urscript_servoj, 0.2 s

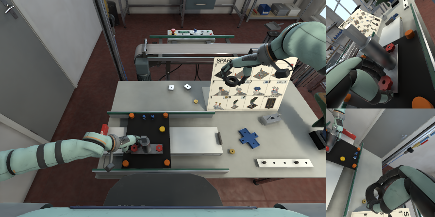R joints 47 72 -38 105 118 -74 -3, 459 -251 342, 0 0 -100, 50 87 0, 38, tips 13 13 104, 18 63 105, 3 64 105. L joints 23 58 -67 122 37 -43 38, 293 130 93, 1 -7 -100, -61 79 -6, 32, tips 13 -16 104, 20 -61 105, 5 -61 106. Torso joints 377. Base. Head 0 54. Camera 75 0 718, 57 0 -82, 0 -100 0
servoj([0.8199, 1.2649, -0.6676, 1.8379, 2.0671, -1.2936, -0.0502]) # right
rq_move(134) # right
set_thumb([0.013, 0.013, 0.104]) # right
set_index([0.018, 0.063, 0.105]) # right
set_middle([0.003, 0.064, 0.105]) # right
servoj([0.4013, 1.0062, -1.1676, 2.1260, 0.6466, -0.7495, 0.6592]) # left
rq_move(153) # left
set_thumb([0.013, -0.016, 0.104]) # left
set_index([0.020, -0.061, 0.105]) # left
set_middle([0.005, -0.061, 0.106]) # left
set_torso([0.377])
set_base([0.000, 0.000, 0.0000])
set_head([0.0011, 0.9481])

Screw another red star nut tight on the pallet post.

servoj([0.8203, 1.2659, -0.6673, 1.8394, 2.0674, -1.2937, -0.0491]) # right
rq_move(181) # right
set_thumb([0.014, 0.030, 0.101]) # right
set_index([0.017, 0.053, 0.103]) # right
set_middle([0.004, 0.058, 0.103]) # right
servoj([0.3989, 1.0057, -1.1662, 2.1279, 0.6443, -0.7519, 0.6620]) # left
rq_move(138) # left
set_thumb([0.013, -0.015, 0.105]) # left
set_index([0.020, -0.064, 0.105]) # left
set_middle([0.006, -0.064, 0.106]) # left
set_base([0.000, 0.000, -0.0001])
